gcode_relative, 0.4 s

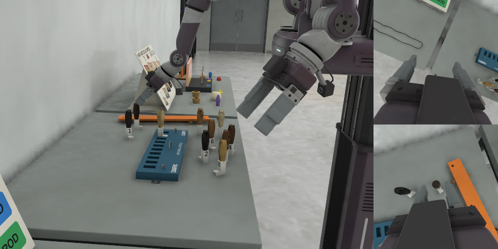R 605 -251 121, 65 -5 -76, -7 -100 0, 46. L 250 486 277, 60 15 -79, 26 -97 1, 94. Base. Camera 327 1191 474, 7 -95 -29, -100 -8 3

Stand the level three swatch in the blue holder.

T1 G91 G1 X20.4 Y-3.0 Z-26.5 A-0.1 B-0.1 C-1.4 S45.8
T2 G91 G1 X0.1 Y0.0 Z0.0
